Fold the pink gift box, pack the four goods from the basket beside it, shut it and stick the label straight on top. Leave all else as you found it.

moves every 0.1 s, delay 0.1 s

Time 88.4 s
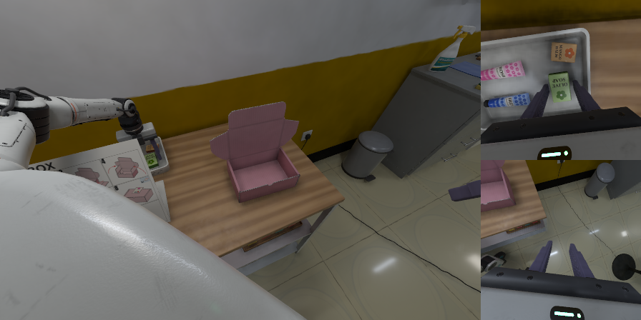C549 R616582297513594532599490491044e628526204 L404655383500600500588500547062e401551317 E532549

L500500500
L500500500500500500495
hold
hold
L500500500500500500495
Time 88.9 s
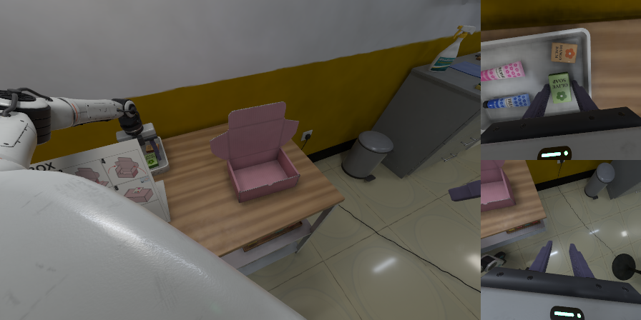C549 R616582297513594532599490491044e628526204 L404655383500600500588500547057e402551318 E532549

hold
L500500500500500500495
hold
L501500500500500500495
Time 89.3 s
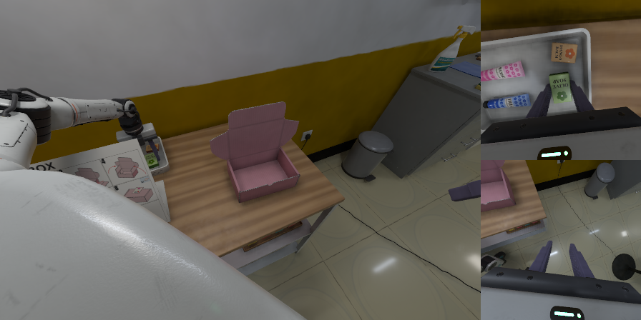C549 R616582297513594532599490491044e628526204 L404655383500600500588500547048e402551318 E532549

hold
L500500500
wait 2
L500478500
L502457500
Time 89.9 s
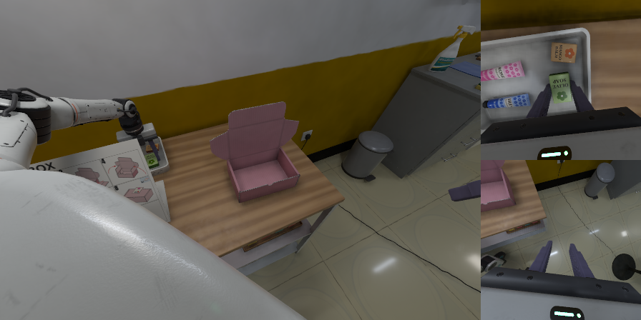C549 R616582297513594532599490491044e628526204 L404655383500600500588500547047e402551318 E532549

L510451496
L521457492
L532466489500501500500
L540474486
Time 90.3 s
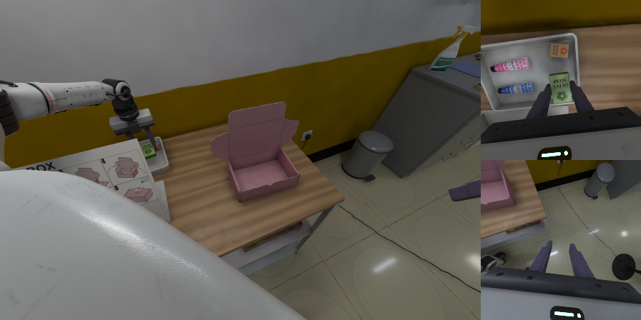C549 R616582297513594531599490491044e628526204 L411634381500600501588500547047e393542311 E532549

L543477485499502499500
L544478484499502499500
L544480483
L544481481499502500500
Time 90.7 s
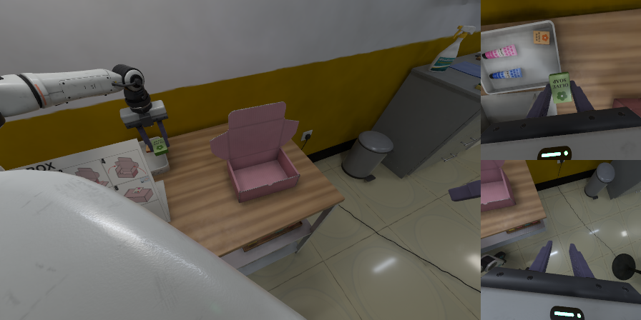C549 R616582297513594531599490491044e628526204 L427625375500600501589500545047e392540311 E532549

L543483478
L542486475500502499500e505496506
L541489472500502499500e504495506
L541492469
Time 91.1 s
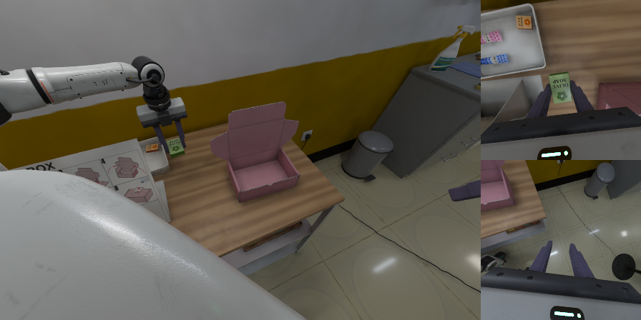C549 R616582297513594531599490491044e628526204 L447618365500600501591500542047e394539312 E532549

L540495469499501500500
L541498471499502500500
L545502477
L548504485499502499500
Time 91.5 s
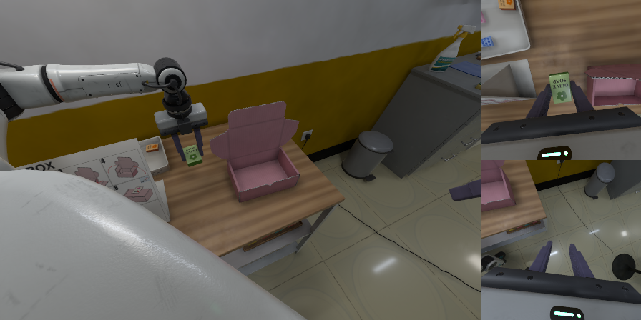C549 R616581297513594531599490491044e628526204 L467615351499600501592500540047e402539320 E532549

L550506494
L551506500500502499500
L551507504e546501521
L550507507501502500500e546502517
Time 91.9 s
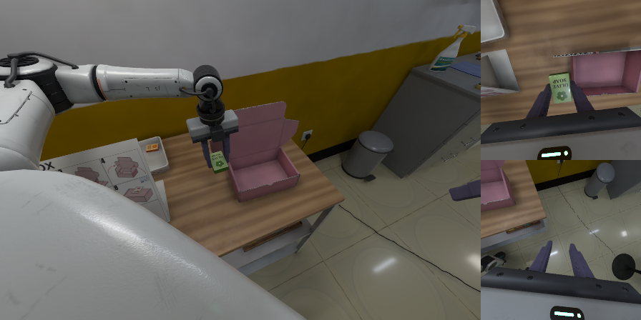C549 R616581297513594531599490491044e628526204 L490618349500600500593500538047e421541330 E532549

L549507510501502500500e546506513
L549508511500502499500e548505510
L549509512500502499500
L549508513
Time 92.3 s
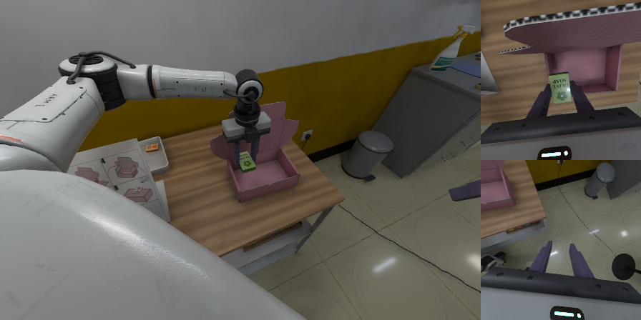C549 R616581297513594531599490491044e628526204 L509621352499600499594501535047e438542334 E532549

L548509513501502499500
L548510513
L542516511
L533522509501501500500
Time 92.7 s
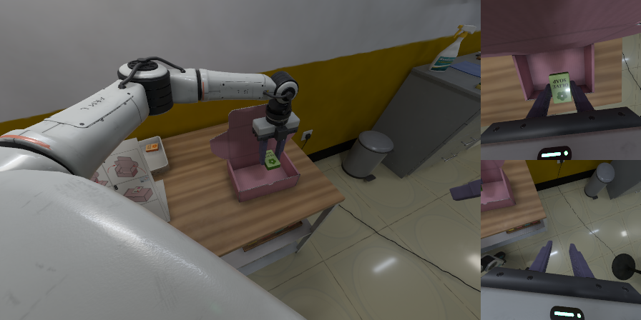C549 R616581297513594531599490491044e628526204 L531625358500600499594501533047e461545334 E532549

L518516506
hold
L500500501
hold
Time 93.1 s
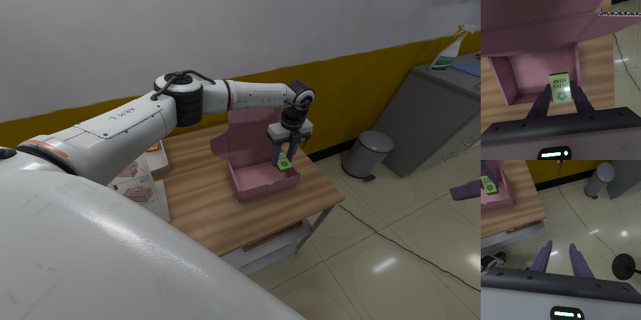C549 R616581297513594531599490491044e628526204 L540631360499600500595501532047e473549330 E532549

L500504500
L500520500
L499537500
L500543500
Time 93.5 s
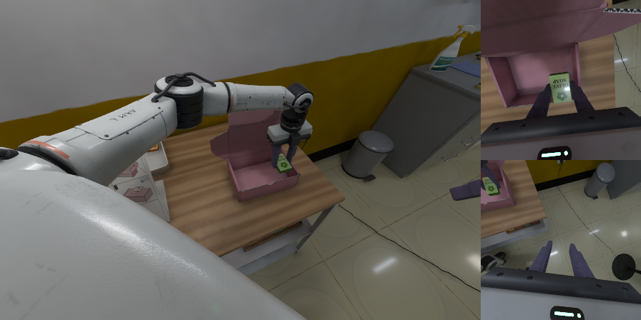C549 R616581297513594532599490491044e628526204 L540637360500600499595501532047e475554329 E532549

L500541501501500499500
L500532501
L500521500501500500510
L500510500500500500509
